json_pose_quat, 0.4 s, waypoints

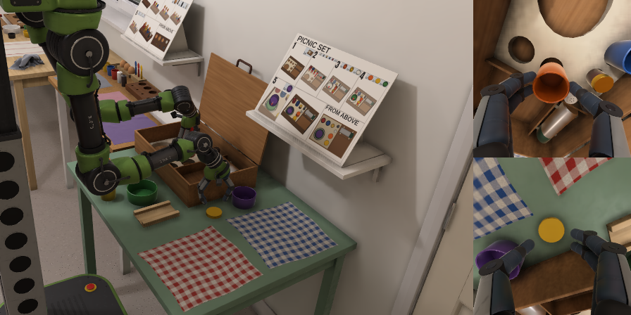R 522 -210 71, 0 0 -100, -94 34 0, 56, tips 0 -36 145, 12 36 147, -12 36 147. L 586 119 111, -1 1 -100, 87 50 0, 48, tips 0 33 145, 12 -32 147, -12 -33 147. Base. Camera -219 -1369 1027, 50 71 -49, 84 -53 9
{"right": {"position": [0.522, -0.210, 0.071], "rotation": [0.003, 0.574, -0.819, 0.001], "gripper": 0.056, "thumb": [0.000, -0.036, 0.145], "index": [0.012, 0.036, 0.147], "middle": [-0.012, 0.036, 0.147]}, "left": {"position": [0.586, 0.119, 0.111], "rotation": [0.004, -0.501, -0.866, -0.001], "gripper": 0.048, "thumb": [0.000, 0.033, 0.145], "index": [0.012, -0.032, 0.147], "middle": [-0.012, -0.033, 0.147]}, "base": [0.000, 0.000, 0.000]}

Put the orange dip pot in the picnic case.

{"right": {"position": [0.521, -0.210, 0.072], "thumb": [0.000, -0.037, 0.145], "index": [0.012, 0.037, 0.147], "middle": [-0.012, 0.037, 0.147]}, "left": {"position": [0.588, 0.118, 0.082], "rotation": [0.000, -0.501, -0.865, -0.002], "gripper": 0.034, "thumb": [0.000, 0.022, 0.143], "index": [0.012, -0.023, 0.145], "middle": [-0.012, -0.023, 0.145]}}
